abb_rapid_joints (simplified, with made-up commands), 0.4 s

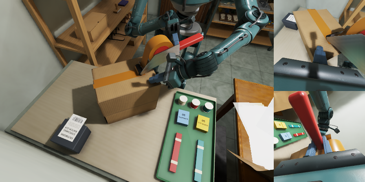R joints 31 13 -56 122 -23 -64 -24, 490 37 321, 93 35 -10, 19 -24 95, 23. L joints 80 13 -83 45 126 -60 -68, 631 -21 246, 7 -78 -62, -100 -9 -1, 0. Torso joints 471. Base. Camera 1000 55 682, -54 -22 -81, -36 93 -1
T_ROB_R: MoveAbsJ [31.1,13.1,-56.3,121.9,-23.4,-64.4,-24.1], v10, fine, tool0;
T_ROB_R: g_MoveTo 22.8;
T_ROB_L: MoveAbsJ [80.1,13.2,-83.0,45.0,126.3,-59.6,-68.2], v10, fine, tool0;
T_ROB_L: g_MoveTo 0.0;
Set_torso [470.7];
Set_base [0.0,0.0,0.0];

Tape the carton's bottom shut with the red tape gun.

T_ROB_R: MoveAbsJ [29.9,5.8,-61.9,121.2,-29.4,-70.2,-22.9], v150, fine, tool0;
T_ROB_R: g_MoveTo 0.0;
T_ROB_L: MoveAbsJ [79.7,12.1,-83.8,43.4,125.6,-60.1,-68.3], v30, fine, tool0;
Set_torso [469.4];
